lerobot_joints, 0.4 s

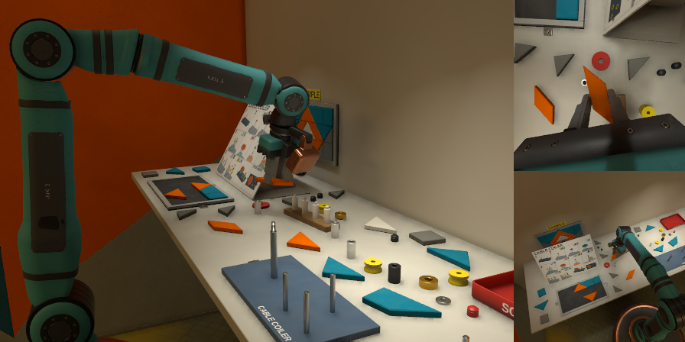R joints 24 -2 109 16 79 65, 587 -164 102, 2 28 -96, 100 -4 1, 31. Camera -246 -1051 389, 64 74 -22, 75 -66 -3
{"j1.pos": 23.5, "j2.pos": -1.6, "j3.pos": 108.6, "j4.pos": 15.9, "j5.pos": 78.9, "j6.pos": 64.7, "grip.pos": 28}

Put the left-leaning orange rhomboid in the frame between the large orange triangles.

{"j1.pos": 12.3, "j2.pos": -6.5, "j3.pos": 113.6, "j4.pos": 10.6, "j5.pos": 85.6, "j6.pos": 38.0, "grip.pos": 24}
